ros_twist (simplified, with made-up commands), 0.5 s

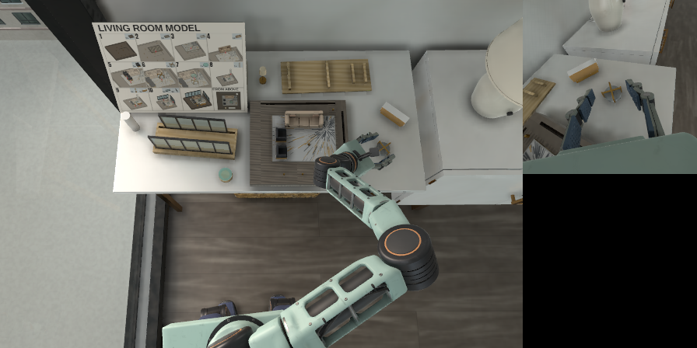R 519 -467 56, 35 -75 -57, -90 -43 0, 71. Base. Camera 172 -62 1172, 27 -3 -96, -12 -99 0

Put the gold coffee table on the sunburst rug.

twist: {linear: {x: 0.003, y: -0.014, z: -0.021}, angular: {x: 0.00, y: 0.00, z: 0.06}}
gripper: {position: 0.071}
cmd_vel: {linear: {x: 0.000, y: 0.000}, angular: {z: 0.000}}
